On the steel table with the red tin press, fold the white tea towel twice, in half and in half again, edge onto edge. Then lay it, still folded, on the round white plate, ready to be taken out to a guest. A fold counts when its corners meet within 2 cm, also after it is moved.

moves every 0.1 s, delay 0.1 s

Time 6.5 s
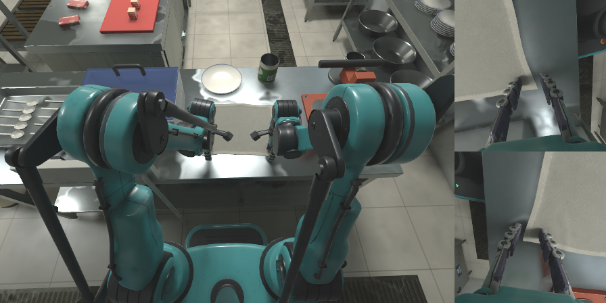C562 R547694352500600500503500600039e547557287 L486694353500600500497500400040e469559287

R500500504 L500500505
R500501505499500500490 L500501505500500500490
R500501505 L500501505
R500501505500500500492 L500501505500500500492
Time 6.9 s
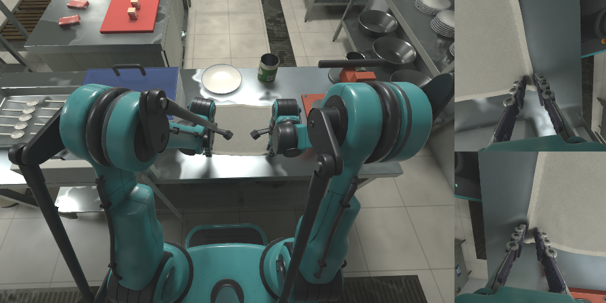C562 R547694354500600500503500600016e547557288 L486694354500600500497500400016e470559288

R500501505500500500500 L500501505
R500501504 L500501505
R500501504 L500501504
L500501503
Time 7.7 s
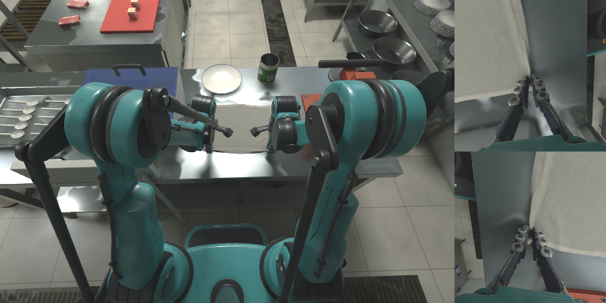C562 R547694356500600500503500600008e547558290 L486694357500600500496500400008e470560289

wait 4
R500502499 L499502500
hold
R500501499 L500501500
hold
L500501500
hold
hold
R500502500
hold
R500501500
L500502500
hold
hold
R500502499 L500501500
hold
hold
R500501499
hold
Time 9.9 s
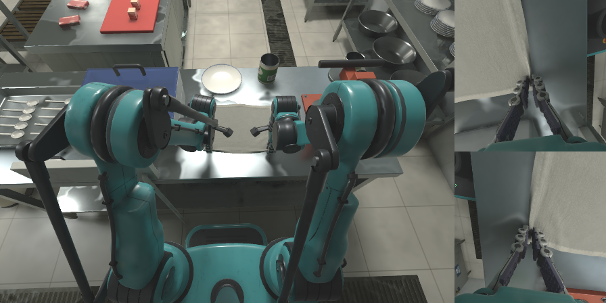C562 R547694356500600500503500600008e547558290 L486694357500600500497500400007e470560290

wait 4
R500502500
hold
hold
R500501499 L499502500
hold
hold
L500501500
hold
R500502500
hold
hold
R500501499
hold
L500502500
hold
hold
R500502500 L500501500
hold
hold
R500501500 L500500500
R500496501499500500500 L500495501499500500500
R500489503498500500500 L500488504498500500500
R500477510496500500500 L499477510496500501500
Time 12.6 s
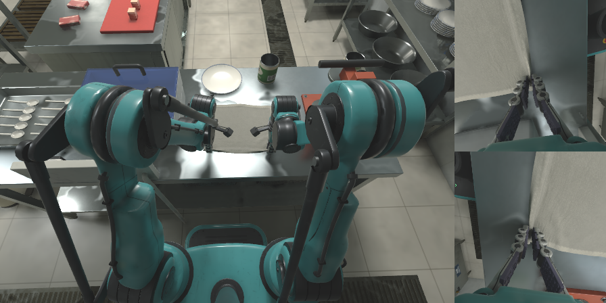C562 R547694356500600500503500600008e547558290 L486694357500600500496500400007e470560289

R500466517495501500500 L499466516494500501500
R500460526494501500500 L500460526493500501500
R500459535493500500500 L500460535493500500500
R500464544493500500500 L500465544493500500500
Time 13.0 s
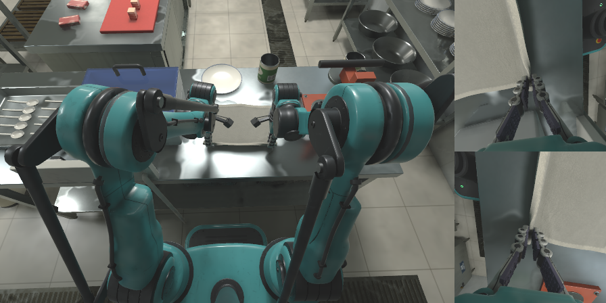C562 R547686361500600495504505600009e547557287 L486686361499600495497495400007e469559287

R501471550492500500500 L500471550493500500500
R501480554493500500500 L500480555493500500500
R501488557493500501500 L500488557493500500500
R500497557493500501500 L500498558493500500500
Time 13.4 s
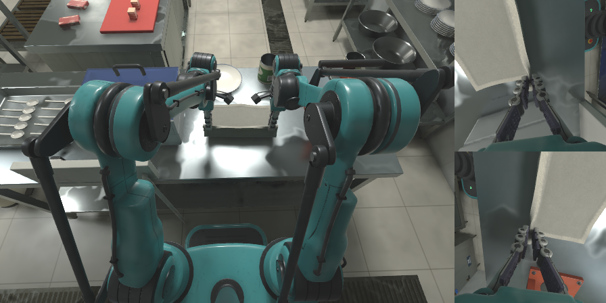C562 R547676375500599487504513599008e548560293 L487676376499599487497487401007e469563294

R500506557493500500500 L500506557493500500500
R500516554494500500500 L500516554494500500500
R500525550494500500500 L500525550494500500500
R500533542496500500500 L500533542496500500500
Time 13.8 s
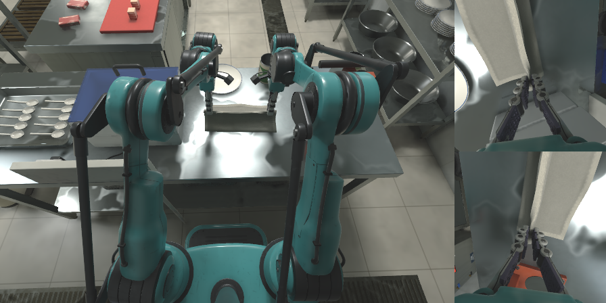C562 R548677392499598479504521598008e548572308 L487677393499598479497479402007e470576309

R500538533497500500500 L499538533497500500500
R500535522 L499535522
R500527512 L499527512
R500516505 L500516505
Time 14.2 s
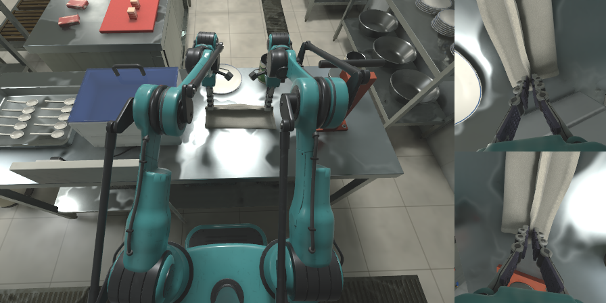C563 R548688404499597474504526596008e548587320 L487688405499597474497474403007e471592320

hold
L500503500
R500500500
hold
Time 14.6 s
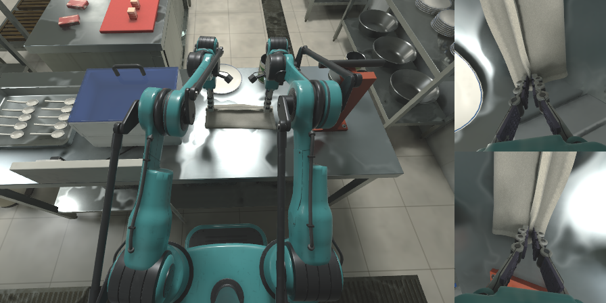C563 R548692406499597474504526597008e548590323 L487692407499597474497474403007e471596322

hold
R500498500500500500497 L500498500500500500497
R500497501500500500518 L500497501500500500519
R500495503 L500495503
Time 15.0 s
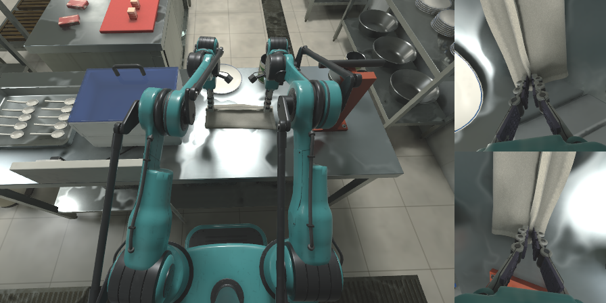C563 R548692406499597474504526597007e548591323 L487692407499597474497474403007e471596322

R499492504500500500536 L500492504500500500534
R499484505500499500500 L500483504
R500475505500498500528 L500475501500501500539
R500470504501494501500 L501468491
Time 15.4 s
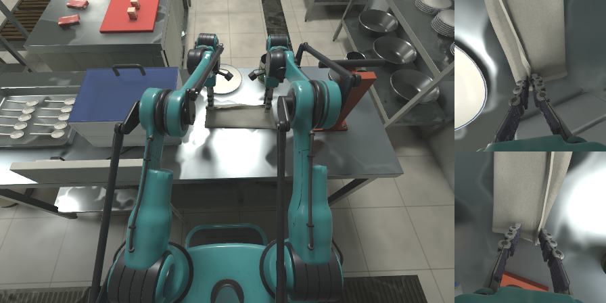C563 R548689407499597474504526596045e548591323 L487689408499597474497474403011e471596323

R501471501502489502500 L501467478502500500500
R502479499504483503500 L502473460503500500500
R503488497505477504500 L501480444504500500500
R503495495505473505500 L501486434504500500500
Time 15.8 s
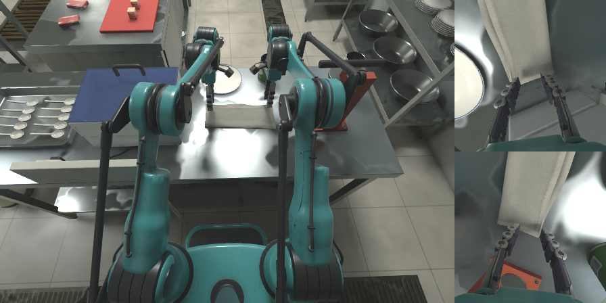C563 R548682408500597476491524597046e548588321 L487680402499597476496476403046e471587317

R503499495505470506500 L501490429505500500500
R503501495506470506500 L502491427505500500500
R504502495506469505500 L502492426505500500500
R504501494506469505500 L500491427504500500500
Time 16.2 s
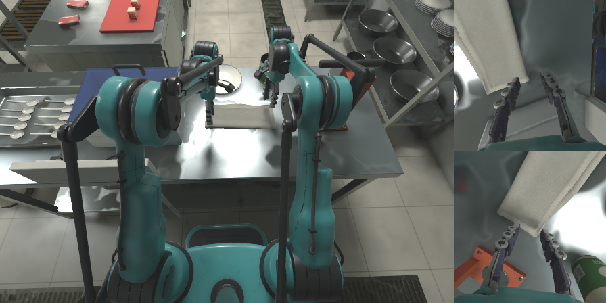C563 R549681407501598482461517590046e548583318 L488677381499598482496482402046e470569302

R504501494506468505500 L497491430504500500500
R503501494507466506500 L489491438504500500500
R504502494507464507500 L481491447505500500500
R504502493508460507500 L470491458505500500500
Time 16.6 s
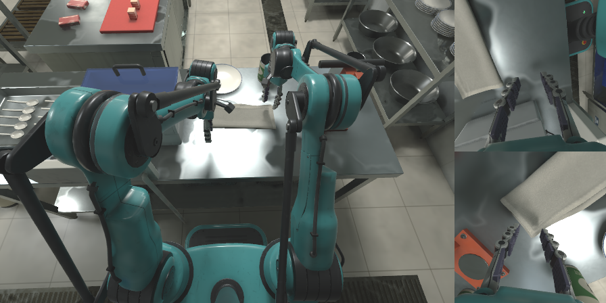C562 R550682406500599488432508573046e549579315 L486675360499599487496487401046e468557285

R504503493508458508500 L462491467505499500500
R504503493508457508500 L456491473505500500500
R505504493508457507500 L454491476505500500500
R504505494507462506500 L453491477506500500500
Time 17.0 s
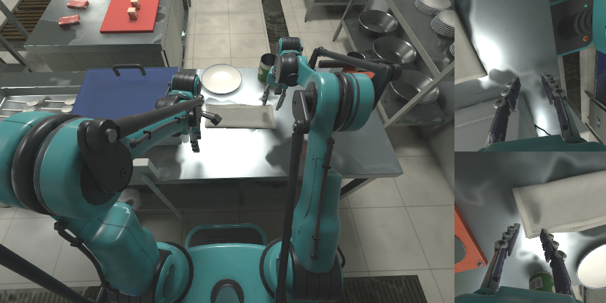C562 R552683404495600496407497537046e550575311 L475672350500600493496493400046e463551271

R503507494506469505500 L455491477506500500500
R502508496504479504500 L462493480
R501508497 L471494485503500501500
R501506499501494501500 L482496491502500501500
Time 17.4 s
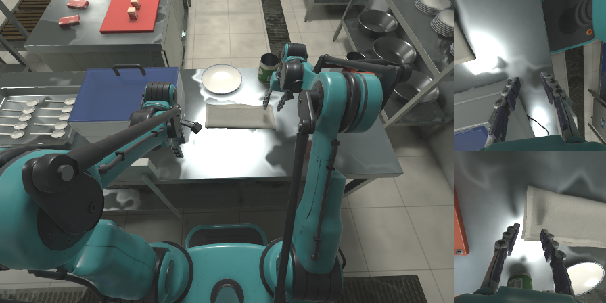C562 R553686403491600500401491505046e552573310 L462670344500600498496498400046e459549260

R500503499
hold
hold
hold
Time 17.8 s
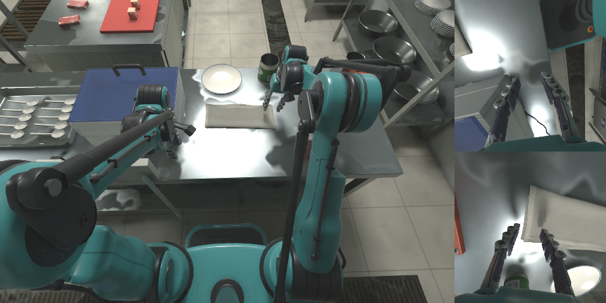C562 R553687403490600500401490502046e552574310 L458669343500600500496500400046e459548257

R500501499
R500508499
R500516499
R500520499
R500519499
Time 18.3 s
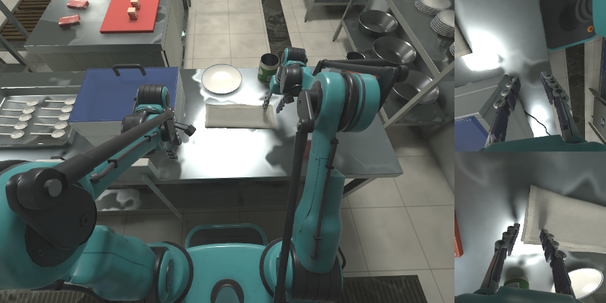C562 R553690403490600500401490502046e553575311 L459669343499600500496500400046e459548257

R500514499
R499509499
R498505499
R496504499500500500490
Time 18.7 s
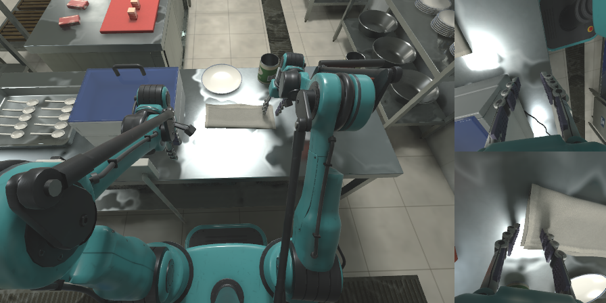C562 R553694403490600500401490502047e553577313 L459669343499600500496500400046e459548257

R494502499
R493501499500500501481
R492501499
R494501499500500501490
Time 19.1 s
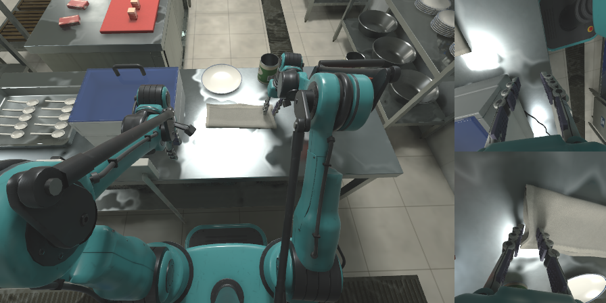C562 R551694403490600500401490501028e552577313 L459669343499600500496500400046e459548257

R494501499500500500500
R494501499500500499490
R494501499
R495501499500500499494
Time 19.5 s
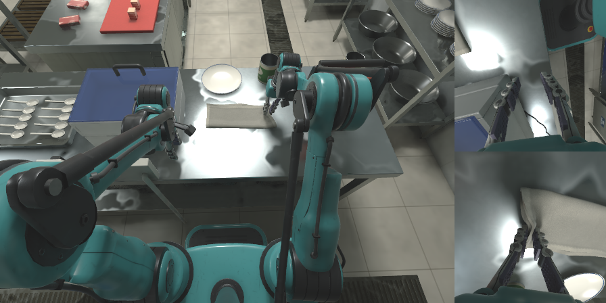C562 R549694403490599500401490501011e551577313 L459669343499600500496500400046e459548257

R495501499500500500494
hold
hold
hold
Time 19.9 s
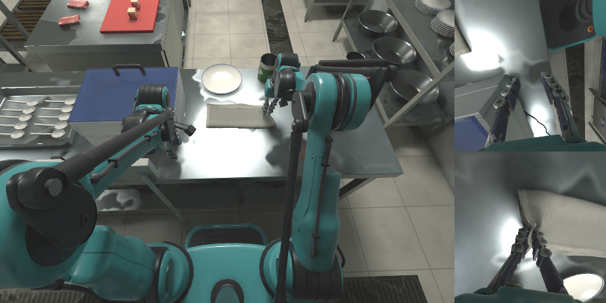C562 R548694403490599500401490501007e551577313 L459669343499600500496500400046e459548257

hold
R497491499500500499500
R493482499500501498500
R485468499500501496500
R478459499500501494500
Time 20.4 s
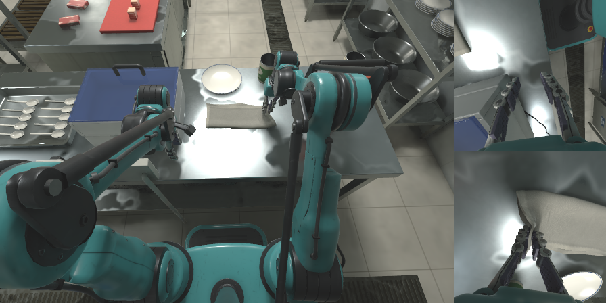C562 R547691403491600500400491502007e550576312 L459669343499600500496500400046e459548257

R476459499500500494500 L500499498
R478466499501500495500
R485478499
R491488499
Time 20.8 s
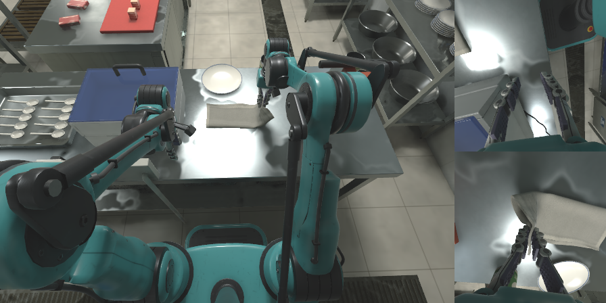C562 R540680403497600500400497502007e546571308 L459669342499600500496500400046e459548257

R497495499500500499500
hold
hold
hold
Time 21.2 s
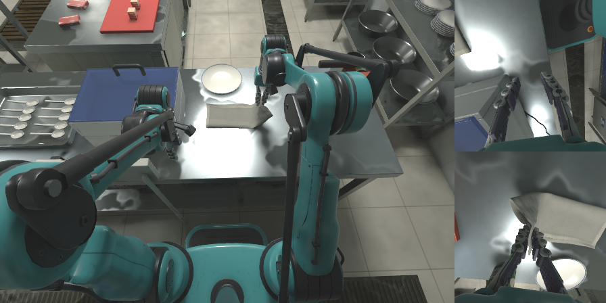C562 R539678403498600500400498502007e545570306 L459669342499600500496500400046e459548257

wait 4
R494495499
R487491499500500499500
R474485499500500497500
R463481499500500495500
R452480499500500494500
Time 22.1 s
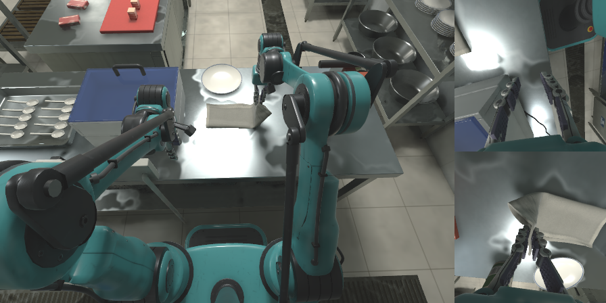C562 R536676403499600500400499502007e543569306 L459669342499600500496500400046e459548257

R445482499500500494500
R441488499500500494500
R439494499500500494500
R439502499500500494500
